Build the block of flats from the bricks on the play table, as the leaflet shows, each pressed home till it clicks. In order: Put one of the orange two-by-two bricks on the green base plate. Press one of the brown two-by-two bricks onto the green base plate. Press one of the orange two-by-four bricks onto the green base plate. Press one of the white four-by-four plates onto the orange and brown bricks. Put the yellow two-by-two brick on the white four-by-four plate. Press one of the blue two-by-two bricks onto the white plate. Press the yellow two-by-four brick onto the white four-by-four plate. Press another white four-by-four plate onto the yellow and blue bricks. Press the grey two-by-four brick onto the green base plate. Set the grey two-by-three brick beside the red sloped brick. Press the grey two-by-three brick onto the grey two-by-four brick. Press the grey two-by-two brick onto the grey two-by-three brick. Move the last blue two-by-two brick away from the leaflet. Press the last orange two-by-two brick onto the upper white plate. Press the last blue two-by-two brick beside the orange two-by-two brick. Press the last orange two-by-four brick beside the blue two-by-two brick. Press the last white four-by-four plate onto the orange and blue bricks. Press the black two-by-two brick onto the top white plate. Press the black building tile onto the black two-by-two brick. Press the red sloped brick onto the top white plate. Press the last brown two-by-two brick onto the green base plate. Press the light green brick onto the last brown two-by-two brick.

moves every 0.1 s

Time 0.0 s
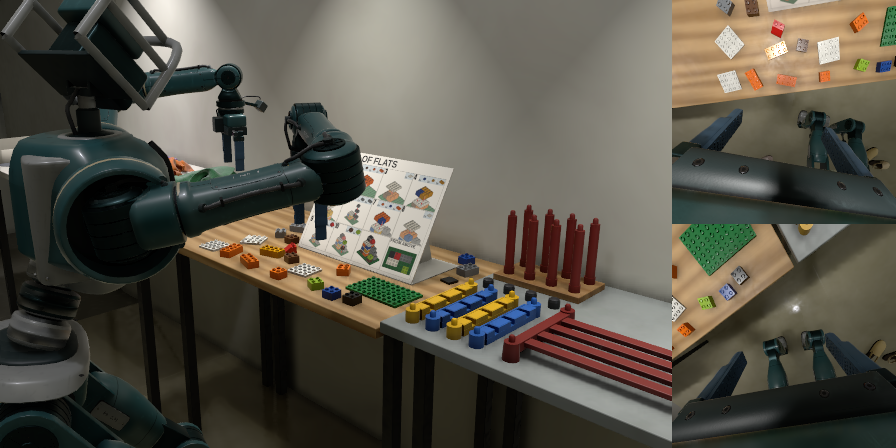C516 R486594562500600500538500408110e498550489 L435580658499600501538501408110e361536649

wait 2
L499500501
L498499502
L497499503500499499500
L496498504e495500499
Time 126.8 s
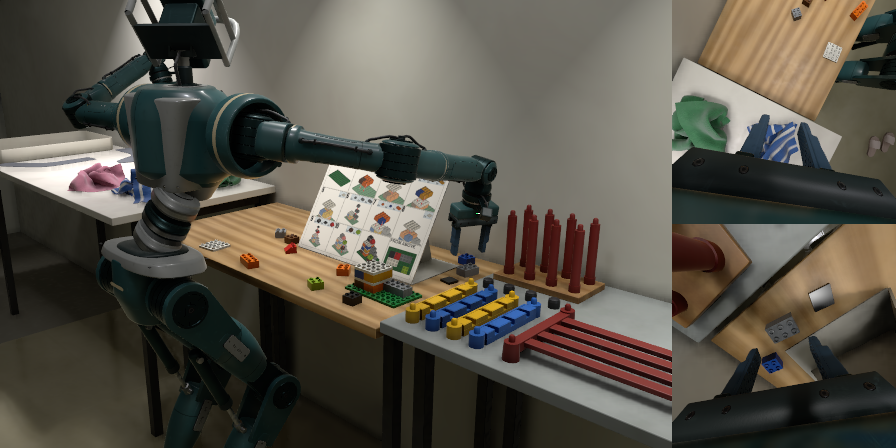C516 R582633642494598517405500468067e531564582 L373569771529594482446500416040e316554730

R500504500
hold
hold
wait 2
R500509495
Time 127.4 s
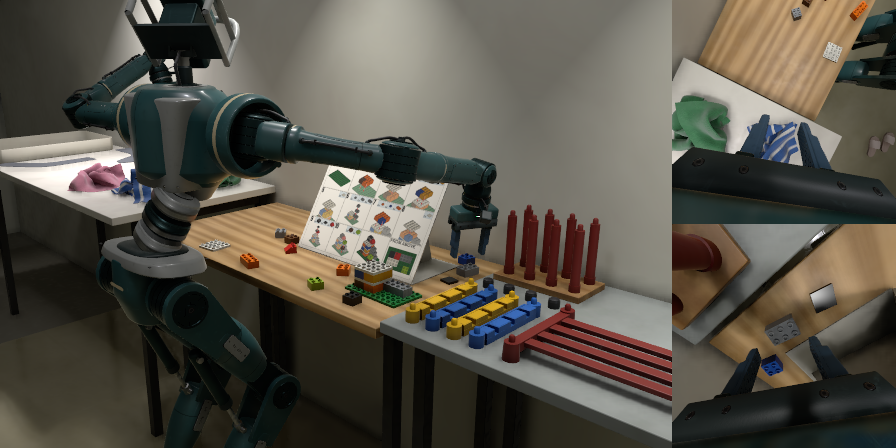C516 R582634642494598517405500468067e531565582 L373569771529594482446500416040e316554730

R501518492
R501522493500501500500
R500520498
R500514500
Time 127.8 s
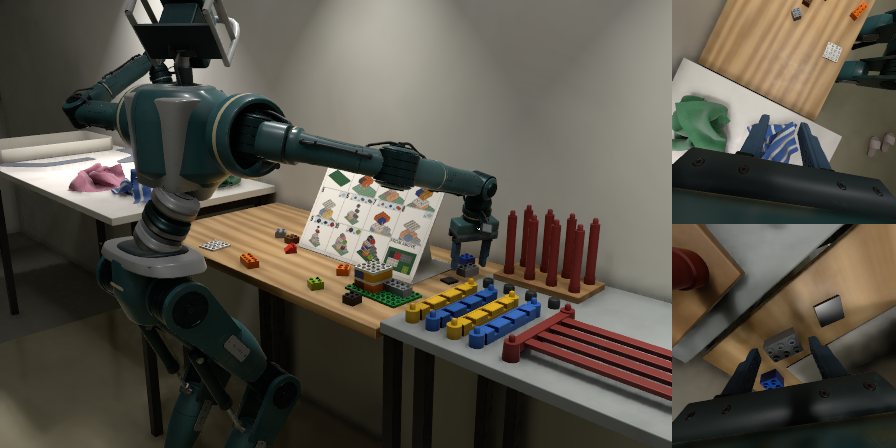C516 R582642639494598517405500469067e530568583 L373569771529594482446500416040e316554730

R500508500
R500503500
hold
R500500500499500500460
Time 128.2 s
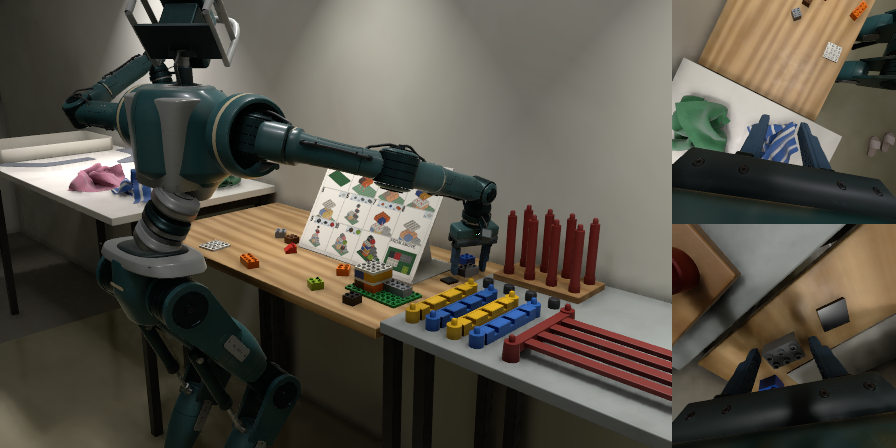C516 R582645639495598517405500469067e530569583 L373569771529594482446500416040e316554730

R500500500499500500460
R500500500500500500460
R500500500500500500460
R500500500500500500490
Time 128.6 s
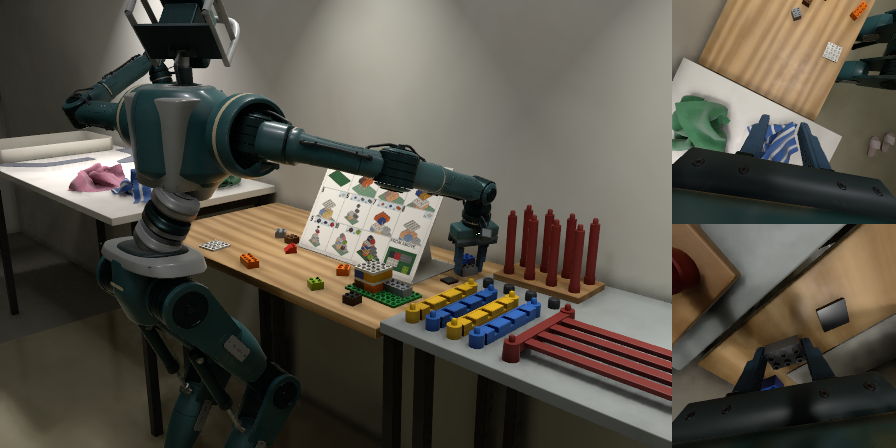C516 R582645639494599516405500469049e530569583 L373569771529594482446500416040e316554730

R500500500500500500490
R500500500500500500490
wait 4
R500489500
R500476500
R500460500e501481491
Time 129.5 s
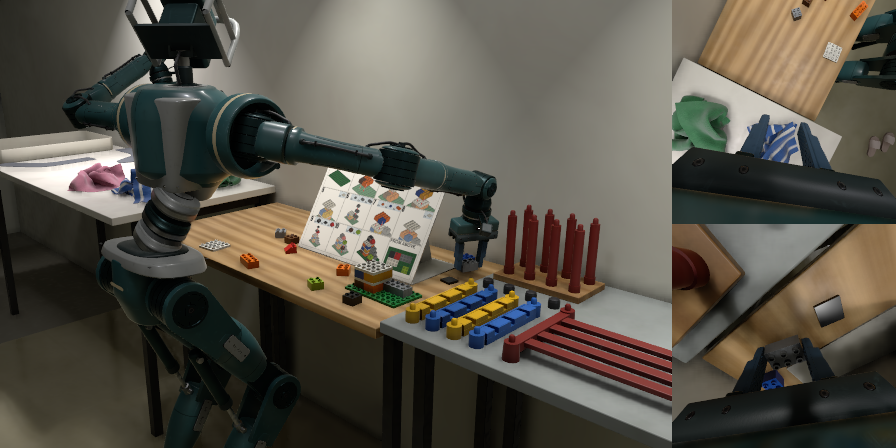C516 R582642639495599516405500469049e530567582 L373569771529594482446500416040e316554730

R500451500
R499445500
R499444499500500500500
R498444498
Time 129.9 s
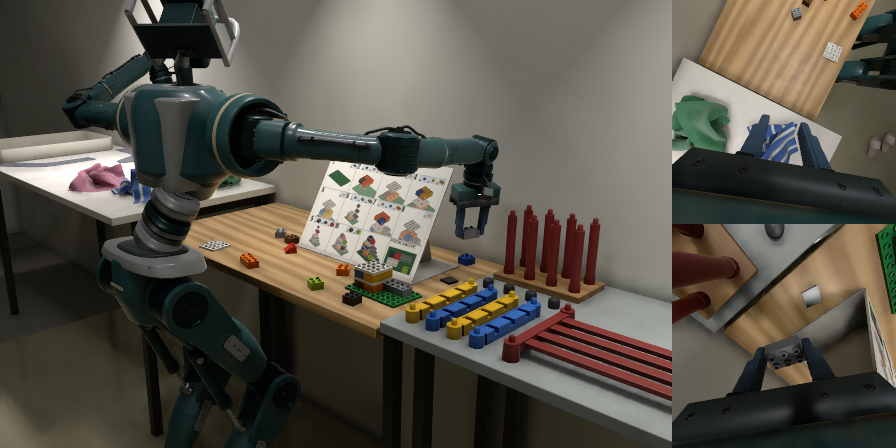C516 R581617639495599516405500469049e530558578 L373569771529594482446500416040e316554730

R497445498
R496446498
R495445497
R491448495
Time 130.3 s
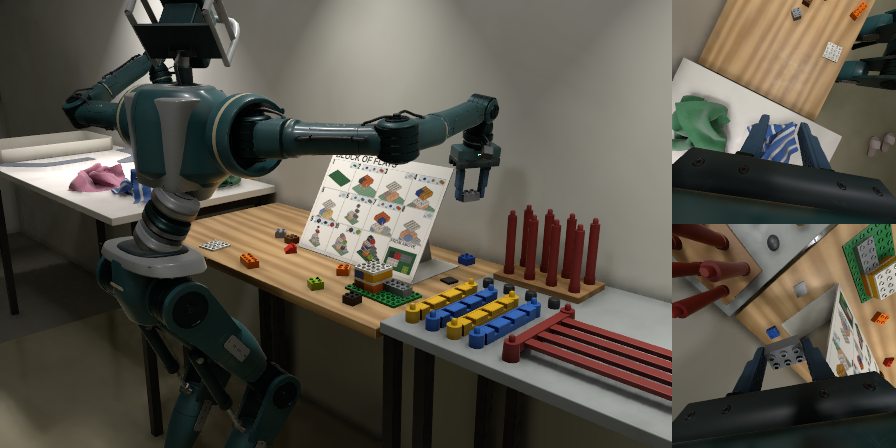C516 R580594638495599516405500469049e530551576 L373569771529594482446500416040e316554730

R487452494
R481465493
R474478493
R465497495
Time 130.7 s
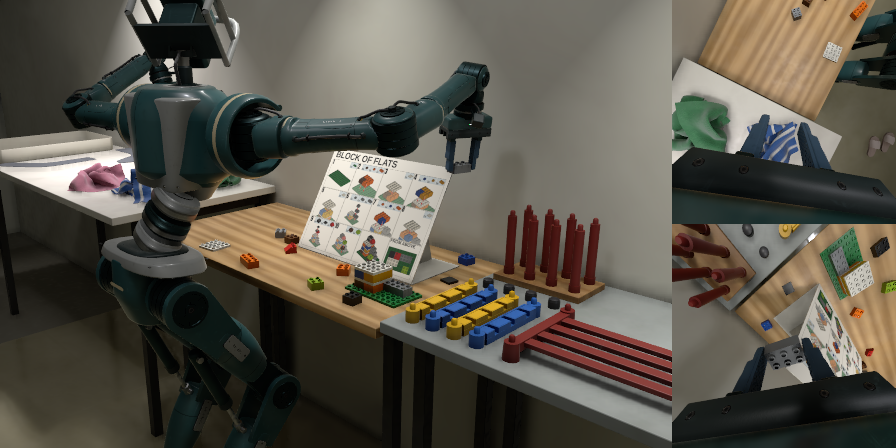C516 R571578635495599516405500469049e528548572 L373569771529594482446500416040e316554730

R457513499
R453523505
R453526510e491503483
R452526516
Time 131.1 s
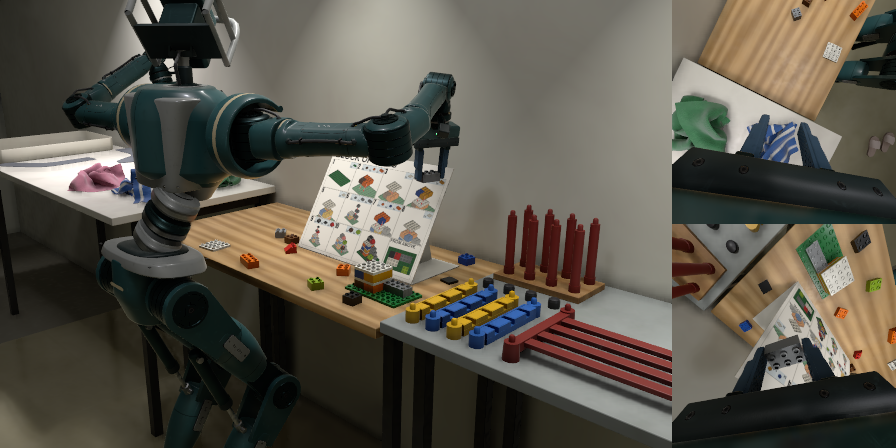C516 R553586637495599516405501469049e524550562 L373569771529594482446500416040e316554730

R453524519
R453522521
R453520523
R454518525501499501500
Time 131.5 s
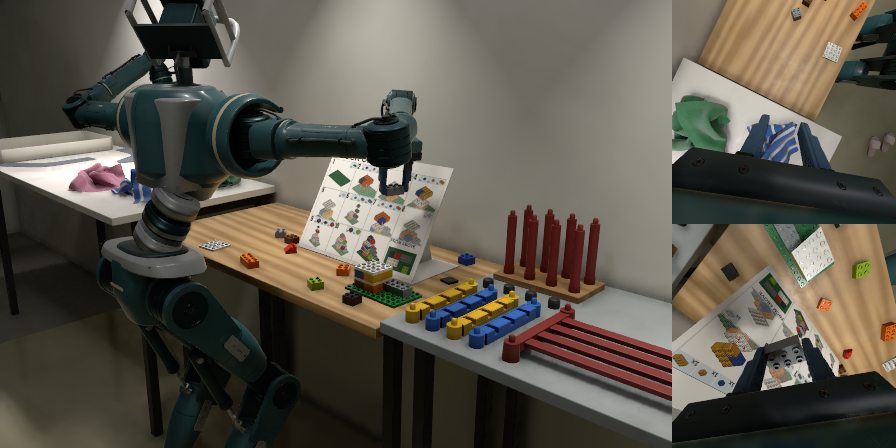C516 R532595646495599516405500469049e525552563 L373569771529594482446500416040e316554731

R454517526
R453516526
R454515526e512501531
R453515527e512501537
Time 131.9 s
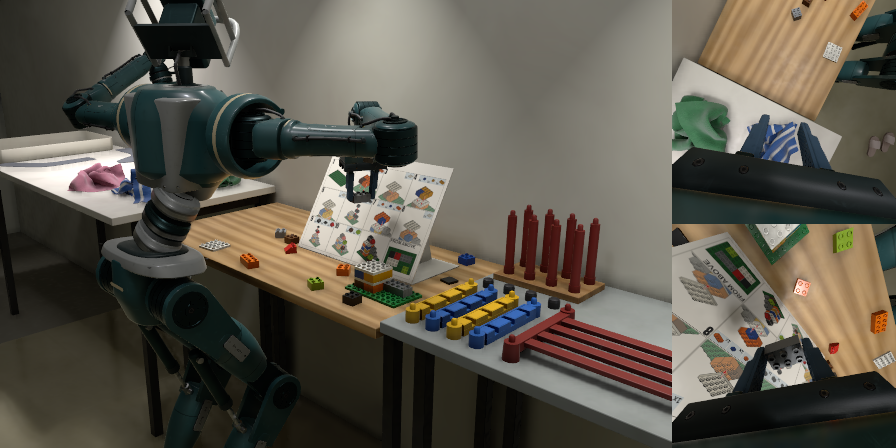C516 R513602657495599516405500469049e529553574 L373569771529594482446500416040e316553730

R453514527e511502544
R453513527e509502548
R453512526e507503552
R453512525
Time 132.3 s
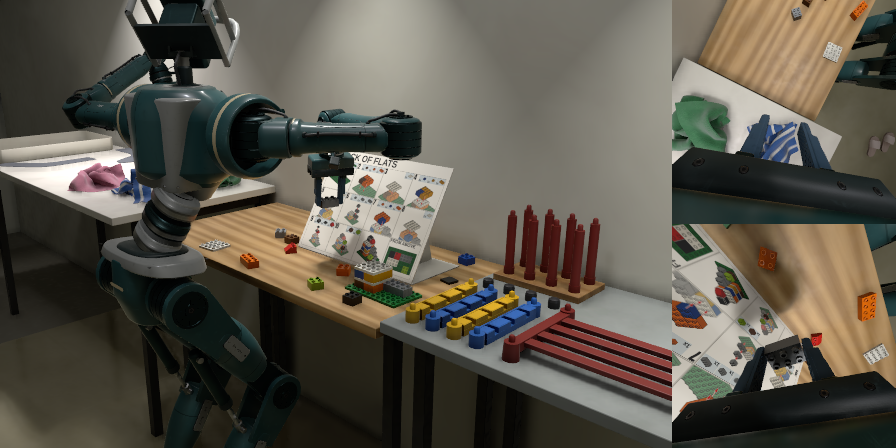C516 R492608669495599516405500468049e533554595 L373569771529594482446500416040e316554730

R452513525
R452513524
R452514524
R453518523
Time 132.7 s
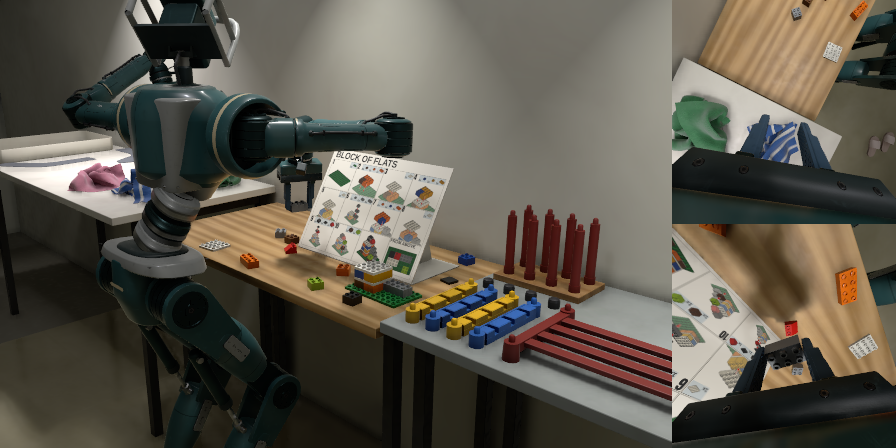C516 R472614679495599516405500469049e530558620 L373569771529594482446500416040e316554731

R454522521
R458527518e476518545
R463533516e477518537
R472538512e480524525
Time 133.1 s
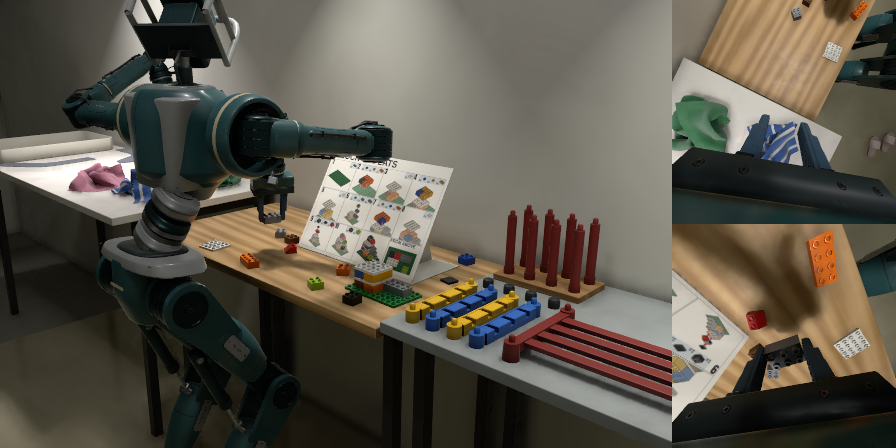C516 R455624687495599516405500469049e521565640 L373569771529594482446500416040e316554730

R483538507e486524513
R492531503
R498522501
R499515500
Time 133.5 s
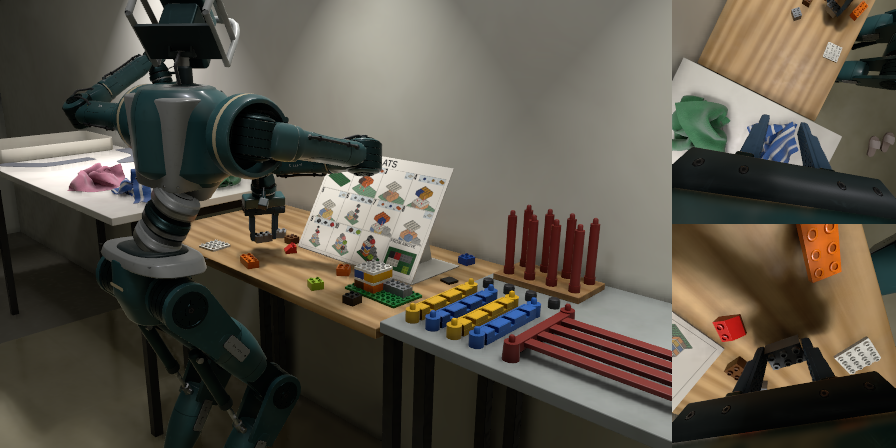C516 R449639690495598516405500469049e516573644 L373569771529594482446500416040e316554730

R500509500
R500505500
R501502500
hold
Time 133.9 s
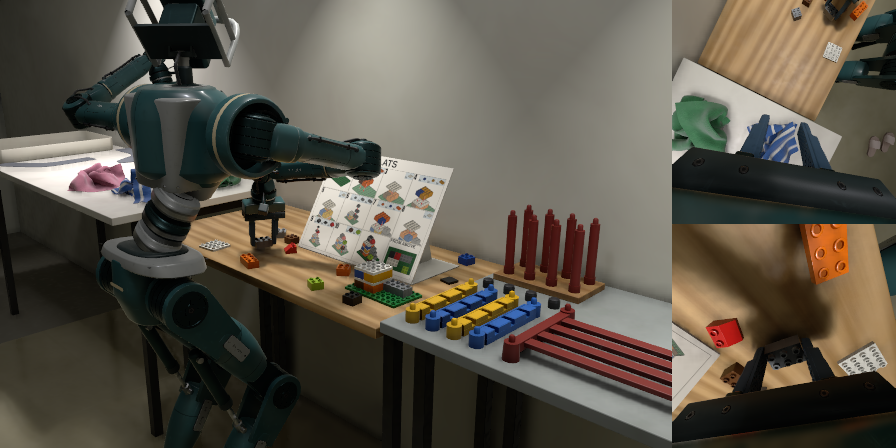C516 R449642690495598517405500469049e516575644 L373569771529594482446500416040e316554730

R500500500
hold
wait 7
R500505499
R500509499
